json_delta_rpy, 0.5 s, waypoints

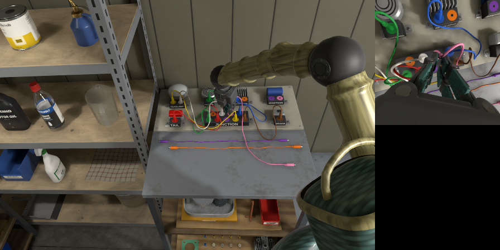R 843 12 920, 23 -20 -95, -68 -74 0, 10. Base. Camera -71 274 1845, 68 -5 -73, -17 -98 -9

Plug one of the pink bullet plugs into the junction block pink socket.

{"arm": {"position": {"x": 0.5, "y": -1.1, "z": -11.3}, "rotation": {"roll": 0.1, "pitch": -0.1, "yaw": 0.2}, "grip": 0.00}, "base": {"forward": -0.1, "left": 0.0, "turn_left": 0.0}}
